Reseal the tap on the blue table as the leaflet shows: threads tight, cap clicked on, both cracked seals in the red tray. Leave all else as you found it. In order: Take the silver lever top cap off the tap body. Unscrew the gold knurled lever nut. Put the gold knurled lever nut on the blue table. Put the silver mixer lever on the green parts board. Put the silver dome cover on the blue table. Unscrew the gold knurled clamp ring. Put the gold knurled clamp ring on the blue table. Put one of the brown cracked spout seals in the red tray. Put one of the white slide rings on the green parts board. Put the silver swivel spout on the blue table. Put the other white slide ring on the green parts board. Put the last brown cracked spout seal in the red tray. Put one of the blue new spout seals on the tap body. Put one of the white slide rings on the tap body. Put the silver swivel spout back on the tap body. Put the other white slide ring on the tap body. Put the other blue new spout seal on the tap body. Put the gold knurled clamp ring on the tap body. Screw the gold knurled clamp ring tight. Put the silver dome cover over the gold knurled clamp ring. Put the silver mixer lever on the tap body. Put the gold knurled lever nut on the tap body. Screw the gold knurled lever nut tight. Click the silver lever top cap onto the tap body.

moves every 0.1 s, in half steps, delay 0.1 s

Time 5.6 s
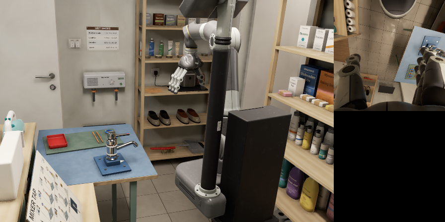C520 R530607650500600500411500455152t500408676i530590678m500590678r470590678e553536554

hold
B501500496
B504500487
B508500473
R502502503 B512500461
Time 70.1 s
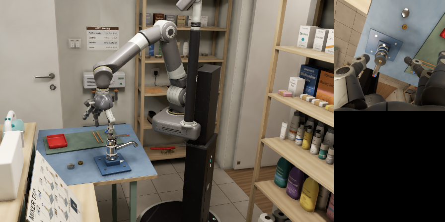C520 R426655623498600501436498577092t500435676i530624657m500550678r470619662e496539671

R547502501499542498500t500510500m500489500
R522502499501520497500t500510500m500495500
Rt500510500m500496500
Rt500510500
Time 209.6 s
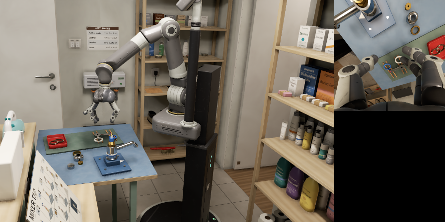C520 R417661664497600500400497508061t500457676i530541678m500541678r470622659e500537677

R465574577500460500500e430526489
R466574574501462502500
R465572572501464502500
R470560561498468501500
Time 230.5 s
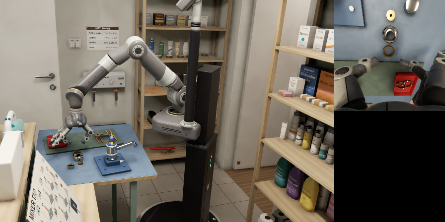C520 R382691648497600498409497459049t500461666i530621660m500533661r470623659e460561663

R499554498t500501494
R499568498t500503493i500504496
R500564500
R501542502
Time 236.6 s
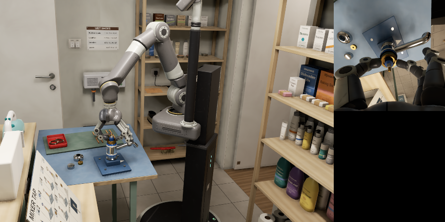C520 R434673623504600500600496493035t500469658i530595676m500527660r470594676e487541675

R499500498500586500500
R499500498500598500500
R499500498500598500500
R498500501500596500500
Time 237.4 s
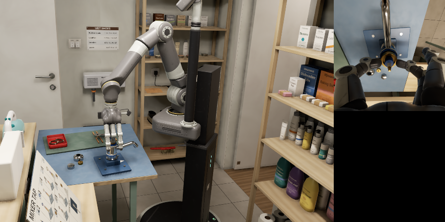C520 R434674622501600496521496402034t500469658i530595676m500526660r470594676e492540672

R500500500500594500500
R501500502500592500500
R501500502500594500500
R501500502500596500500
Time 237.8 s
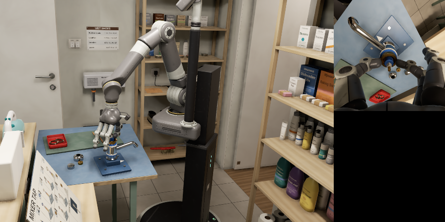C520 R434674622499600497450497413034t500469658i530595676m500526660r470594676e495540669

R501500502500596500500
R500500500500596500500
R502500499500596500500
R502500499500596500500e513504479
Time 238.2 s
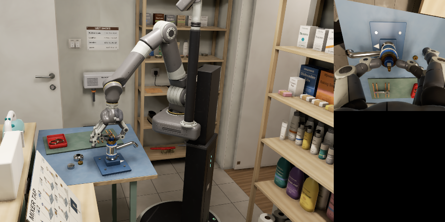C520 R434674623497600499404497471034t500469658i530595676m500526660r470594676e497540667

R500500500502598499500
R502500499502600499500
R502500499500600500500
R502500499500600500500
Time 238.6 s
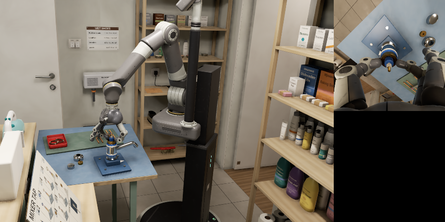C520 R434674623498600502411497546034t500469658i530595676m500526660r470594676e499541663

R502500499500602500500
R502500499500602500500
R500500500500604500500e514508472
R500500500500606500500
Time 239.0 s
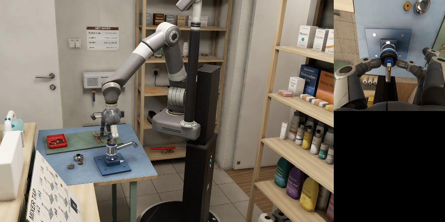C520 R434674623500600503471497596034t500469658i530595676m500527660r470594676e501542659

R501500497502606499500
R499500498502606499500
R499500498501592502500
R499500498501550502500
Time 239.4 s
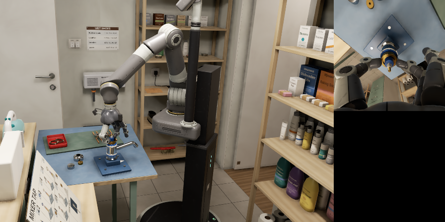C520 R434674623503600503551496586034t500469658i530595676m500527660r470594676e504544652

R500500500500514500500
hold
hold
R500500500500500500500t500502500m500495498
R500500500500504500500t500501500m500499500e496498505
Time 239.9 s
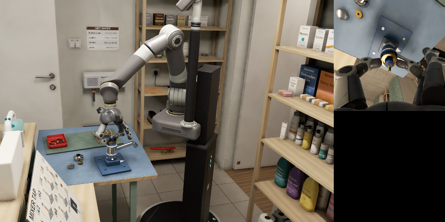C520 R434674623503600503570496572034t500469658i530595676m500527660r470594676e505544651

R500500500500504500500t500499500m500501500e493498508
R500500500500496500500t500497500m500503500e492498509
R500500500500456500500t500495500m500504500
R500500500500412500500t500496500i500507497m500505500r500507497
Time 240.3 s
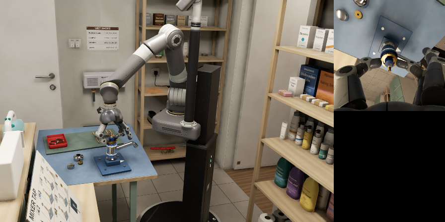C520 R434674623503600503570496571036t500469658i530595676m500528660r470594676e504544653

R498500501500394500500t500498500i500518490r500518490
R500500500500392500500i500520488r500520489
R501500502500394500500i500518488r500519488
R501500502500394500500i500513490r500514490
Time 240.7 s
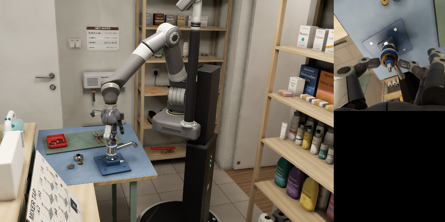C520 R434674623500600504501496600044t500465658i530609668m500532660r470609669e501542657

R500498500499396498500i500509493r500509493
R500500500499398498500i500506495r500505495
R500500500500400500500r500503497
R500498500498402501500r500503497
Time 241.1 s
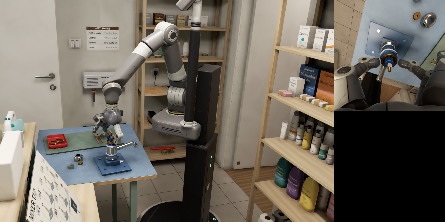C520 R434674623498600503428496569044t500465658i530623658m500532660r470622659e499541662

R501498502497402499500i500501499r500505496
R499500503500404500500
R498500501500404500500e495498507
R500500500500406500500r500501499
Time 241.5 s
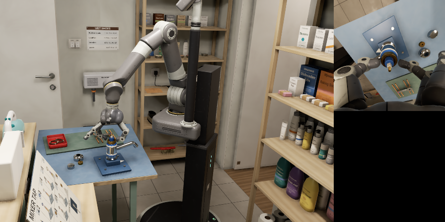C520 R434674623496600500400496499044t500465658i530624657m500532660r470624658e497540667

R502500499500408500500
R500500500500408500500
R500500500500406500500
R500500500500406500500
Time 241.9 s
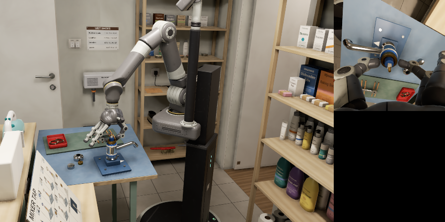C520 R434674622497600497427496432044t500465658i530624657m500532660r470625657e495540669

R500498500500408500500
R500500500500408500500
R501500502500408500500
R499500503500406500500
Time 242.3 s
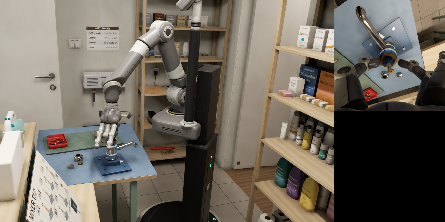C520 R434674622499600496491496400044t500465658i530624657m500532660r470625657e492540672

R498500501500404500500
R500500500500404500500e489504501
R502500499500404500500
R502500499500402500500t500505500m500497500
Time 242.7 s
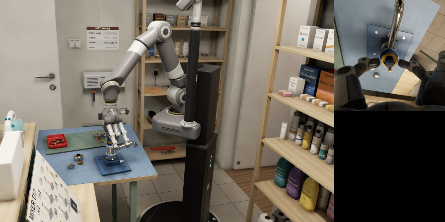C520 R434674623502600497561496421044t500465658i530624657m500532660r470625657e490540674

R498500501500402500500t500507500m500495500
R500500500500404500500m500495500
R500500500500436500500m500495500
Rt500499500m500495500
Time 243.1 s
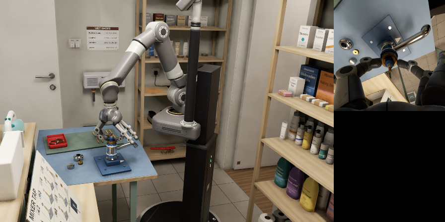C520 R434674623504600499599496486036t500470658i530624657m500529660r470625657e486541676

R502500499500500500500t500502499i500499501m500494498r500498501
R502500499500508500500t500506497i500495505m500488495r500495505
R500500500500540500500t500511495i500493506m500482491r500493506
R500500500502580499500t500512495i500493506r500492506
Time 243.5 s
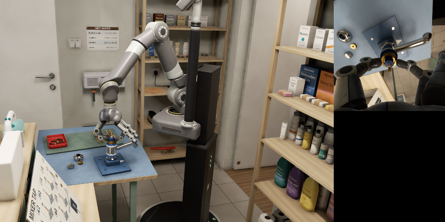C520 R434674623504600499600496493035t500469658i530624658m500527661r470623658e486541676

R500500500502598499500t500513495i500492506m500481491r500492506
R500500500500600500500i500492506r500492506
R500500500500600500500i500492506r500492505
R500500500500598500500i500492505m500480490r500492505e518498487
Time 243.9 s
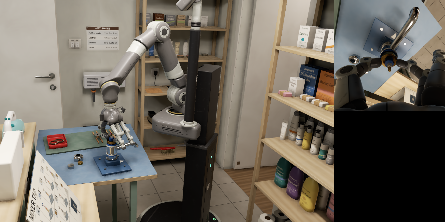C520 R434674623503600498572496431035t500469658i530614665m500528661r470614666e488541674

R500500500500596500500i500492505r500492505
R500500500500596500500i500493504r500492505
R500500500500596500500i500493504r500492505
R500500500500596500500
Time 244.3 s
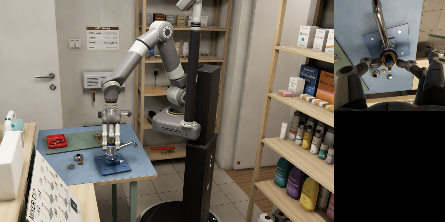C520 R434674623500600497505497400035t500470659i530605671m500528661r470604672e492540672

R500500500500592500500i500495502r500496502
R500500500500592500500
R500500500498592501500i500496501
R500500500498592501500i500496502r500499500
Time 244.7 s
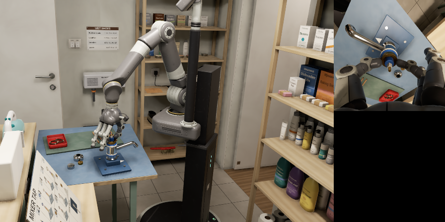C520 R434674623498600498436497423035t500470659i530598675m500528661r470598675e494540670

R500502500500594500500e512502480
R500502500500596500500r500498500
R500500500500596500500
R500502500500598500500
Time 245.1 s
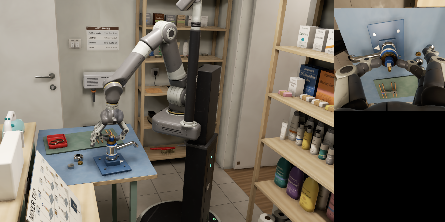C520 R434674623497600500401497486035t500470659i530595676m500528661r470596676e497540667

R500502500500600500500
R500502500501600502500
R500502500501600502500
R500502500500600500500
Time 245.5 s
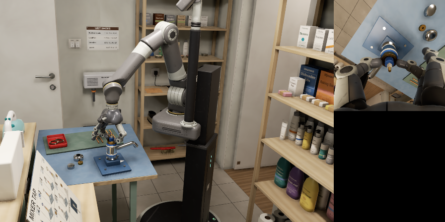C520 R434674623498600502420497559035t500470659i530595677m500528661r470595676e498541663

R500502500500602500500e510506474
R500502500500606500500
R500502500500606500500
R500502500502606499500
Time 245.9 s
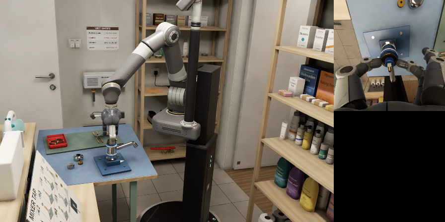C520 R434674623500600503488497599035t500470659i530595677m500528661r470595676e501542658

R500502500502606499500
R500502500501598502500
R500500500500560500500
hold
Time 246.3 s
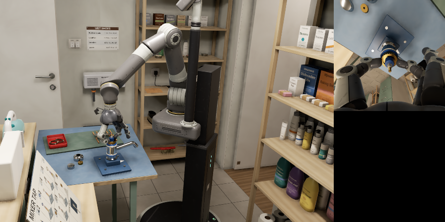C520 R434674623502600502563497578035t500470659i530595677m500528661r470595676e503543654

R500502500502502499500
hold
hold
R500500500500500500500t500509496m500484493
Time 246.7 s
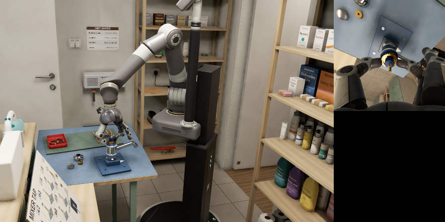C520 R434674623503600503570496572035t500470659i530595677m500528661r470595676e503543653

R500500500500502500500t500503499m500494498
R500502500500504500500t500499500m500501500
R500502500500498500500t500498500m500502500
R500500500500456500500t500496500m500504500
